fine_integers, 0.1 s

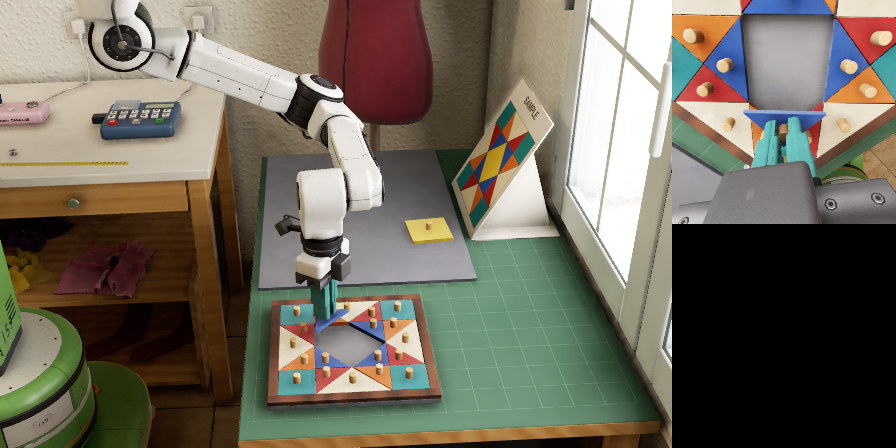R 667 -303 800, 0 0 -100, -56 -83 0, 10. Base. Camera 652 -1467 1652, 3 86 -51, 100 -5 -3
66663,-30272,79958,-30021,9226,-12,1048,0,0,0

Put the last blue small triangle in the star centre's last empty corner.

66570,-30451,79861,-30037,9238,-30,0,6,2,-2
